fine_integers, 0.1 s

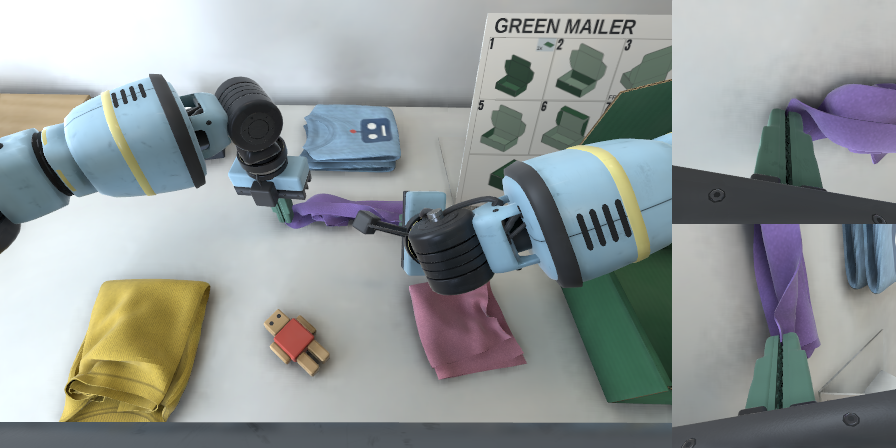R 524 -117 812, 70 1 -72, 72 0 70, 2. L 553 90 794, 0 -10 -99, -18 -98 10, 1. Base. Head 0 54. Camera 201 0 1257, 58 0 -81, 0 -100 0
52380,-11706,81207,17666,17768,7309,200,55309,8953,79353,30269,-2754,97,137,0,0,0,9,9499

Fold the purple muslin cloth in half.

52394,-11706,81190,17672,17766,7308,542,55310,8853,79154,30268,-2723,78,78,-7,-13,1,12,9497
